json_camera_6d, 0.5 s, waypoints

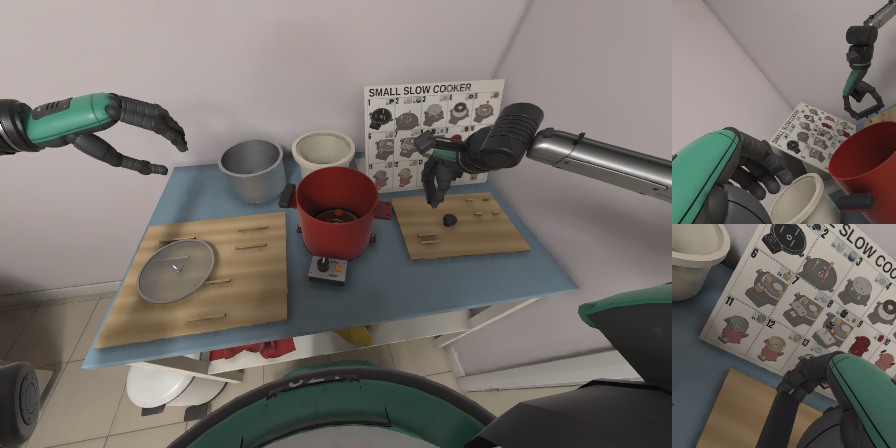R 220 -78 515, -2 62 79, 8 -78 62, 66, tips 15 7 124, 24 88 126, 6 88 125, -10 42 56, -22 42 51. L -271 -110 362, 50 28 82, -72 66 22, 40, tips 15 -19 124, 20 -74 125, 4 -74 125, -12 -75 122, -27 -77 109. Base. Head -9 48. Camera 512, 1 -62 -79
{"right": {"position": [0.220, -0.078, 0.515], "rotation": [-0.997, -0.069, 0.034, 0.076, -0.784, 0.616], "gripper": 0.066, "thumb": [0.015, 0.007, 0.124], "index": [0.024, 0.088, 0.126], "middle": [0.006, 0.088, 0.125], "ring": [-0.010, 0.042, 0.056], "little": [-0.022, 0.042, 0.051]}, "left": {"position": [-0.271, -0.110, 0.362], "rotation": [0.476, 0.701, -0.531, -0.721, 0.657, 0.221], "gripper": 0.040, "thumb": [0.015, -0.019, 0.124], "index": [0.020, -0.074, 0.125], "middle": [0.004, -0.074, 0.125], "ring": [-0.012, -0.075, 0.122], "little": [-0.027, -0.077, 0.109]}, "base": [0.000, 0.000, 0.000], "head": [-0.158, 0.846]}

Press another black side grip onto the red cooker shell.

{"right": {"position": [0.128, -0.055, 0.493], "rotation": [-0.991, -0.115, 0.070, 0.134, -0.780, 0.612], "gripper": 0.051, "thumb": [0.017, 0.041, 0.118], "index": [0.023, 0.070, 0.124], "middle": [0.005, 0.072, 0.122], "ring": [-0.011, 0.042, 0.056], "little": [-0.022, 0.042, 0.051]}, "left": {"position": [-0.271, -0.110, 0.362], "rotation": [0.476, 0.701, -0.532, -0.720, 0.657, 0.221], "gripper": 0.040, "thumb": [0.015, -0.018, 0.124], "index": [0.020, -0.073, 0.125], "middle": [0.004, -0.074, 0.125], "ring": [-0.012, -0.075, 0.122], "little": [-0.027, -0.077, 0.109]}, "base": [0.000, 0.000, 0.000], "head": [-0.150, 0.847]}
